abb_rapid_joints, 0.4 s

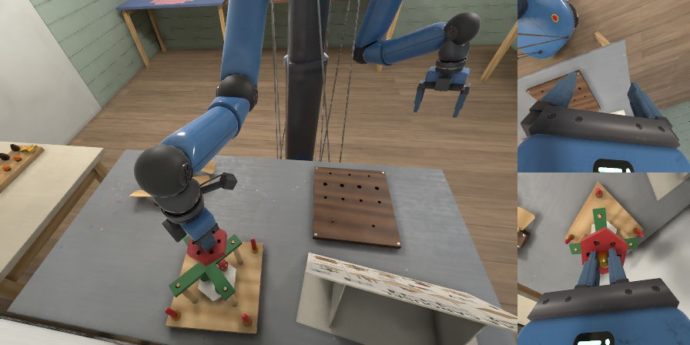R joints 25 39 71 0 -110 31, 595 -455 252, -1 1 -100, 83 56 0, 20. L joints 17 -20 143 0 -112 -66, 310 287 233, 19 6 -98, 73 66 18, 94. Torso joints 818. Base. Camera 845 -347 721, -65 6 -76, 19 98 -8
T_ROB_R: MoveAbsJ [25.0,39.1,70.5,0.3,-110.1,30.7], vmax, fine, tool0;
T_ROB_R: g_MoveTo 20.3;
T_ROB_L: MoveAbsJ [17.2,-19.9,143.3,-0.1,-112.1,-65.7], vmax, fine, tool0;
T_ROB_L: g_MoveTo 94.0;
Set_torso [817.9];
Set_base [0.0,0.0,0.0];

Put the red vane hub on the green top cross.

T_ROB_R: MoveAbsJ [26.6,40.8,63.3,0.2,-104.0,34.1], vmax, fine, tool0;
T_ROB_R: g_MoveTo 0.0;
Set_base [0.0,0.1,0.0];
